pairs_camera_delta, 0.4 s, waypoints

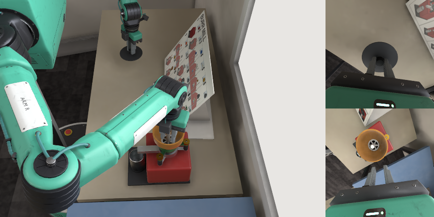R 17 86 975, 0 62 78, 95 24 -19, 24. L -154 -286 1509, -9 66 75, 61 63 -48, 22. Base. Camera 1887, 0 -61 -79

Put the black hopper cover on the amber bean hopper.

R: position x=-1 y=+45 z=-88 rotation rx=+0.3 ry=+0.0 rz=+0.0 | L: position x=+27 y=+22 z=-92 rotation rx=+0.1 ry=-2.3 rz=-2.4 grip=-10 | base forward=+0 left=+0 turn_left=+0.0
